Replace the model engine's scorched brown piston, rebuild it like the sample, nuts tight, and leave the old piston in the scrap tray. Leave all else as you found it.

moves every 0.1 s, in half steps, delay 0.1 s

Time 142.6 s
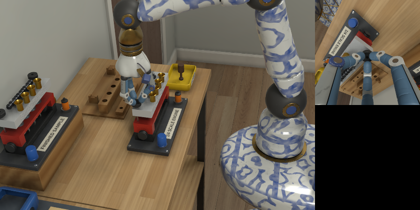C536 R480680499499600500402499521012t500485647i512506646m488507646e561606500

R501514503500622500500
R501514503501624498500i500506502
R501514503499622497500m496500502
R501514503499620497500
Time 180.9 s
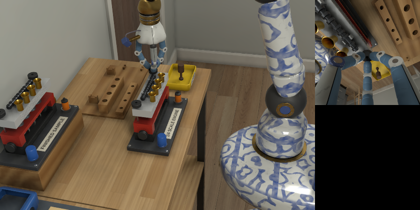C536 R491680542499600501495499600012t500485647i512507647m488507647e565606508

R501514498498624499500m496500502
R501514498498622499500i501505502
R501514498498624499500i501505502
R499514497498622499500i501505501
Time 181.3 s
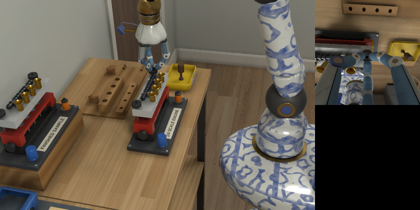C536 R492680542500600501575500567012t500485647i512507647m488507646e564606507

R499514497498624499500m496501502
R498514499500614500500
R498514499500572500500i501505502
Rm495500502
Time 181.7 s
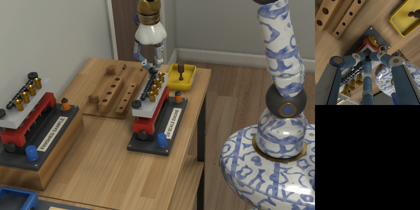C536 R492680542500600500600500490013t500485647i512507646m488507646e564606507

hold
hold
R498502499
R498492499500494500500i502504502
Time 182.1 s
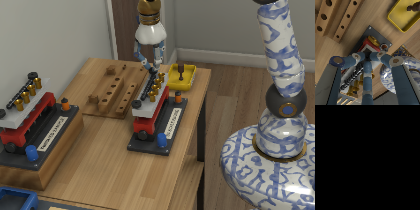C536 R492680542500600500599500485013t500485647i512507646m488507646e564606507

R501492498500454500500
R503496499500408500500i501499500m500501500
R500500500498384499500i499497499m503500499
R499500502498380499500
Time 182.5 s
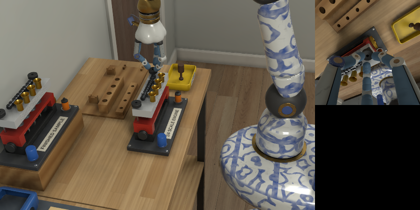C536 R492679541500600500595500530017t500485647i514510648m484507648e564606507

R500500500500380500500i499498499
R500500500500380500500
R500500500500380500500
R500500500500380500500
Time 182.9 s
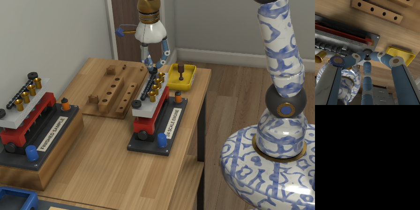C536 R492679542500600500536500593014t500485647i513508647m487507647e565606507

R500500500500380500500
R500500500500382500500
R499500502498382499500
R500500500498382499500
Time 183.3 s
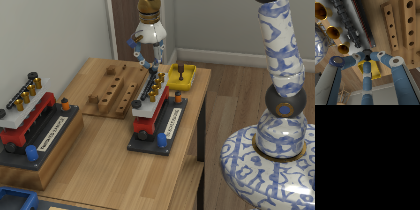C536 R492679542500600500450499587014t500485647i513508647m487507647e565605508

R500500500500380500500
R500500500500380500500
R500500500500380500500
R500500500500380500500
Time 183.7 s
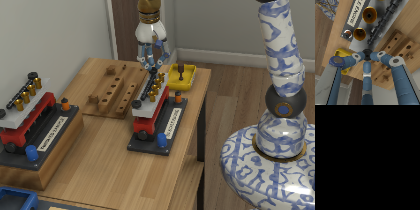C536 R491679542500600500401500516014t500485647i513508647m487507647e565606508

R502500501500380500500
R500500500500380500500
R500500500500380500500
R500500500500380500500
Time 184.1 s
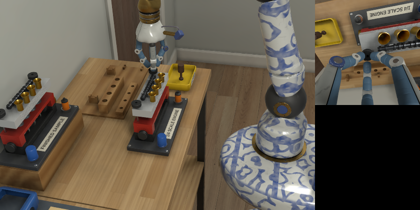C536 R491679542500600499425499434014t500485647i513508647m487507647e565606509

R500500500502380501500
R500500500502380501500
R500498500501380498500
R500498500501380498500
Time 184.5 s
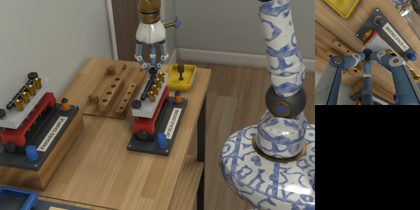C536 R492679542500600500506500400014t500485647i513508647m487507647e566606510

R500500500500380500500
R500502500500390500500
R500512500500430500500
R500520500500480500500
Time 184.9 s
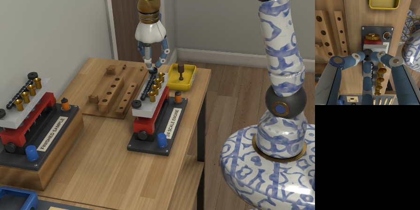C536 R491680542500600500577500436014t500485647i513508647m487507647e566606510

R502514501500546500500
R498512499500596500500i501500501
R497512501500618500500m502500499
R499512502500624500500
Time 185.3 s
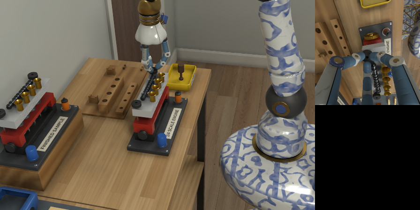C536 R492681541500600500545500411013t500485647i512506645m486507647e566606510

R499512502500622500500i501501502
R499510502499622502500
R499510502499624502500
R499510502500622500500i502502503
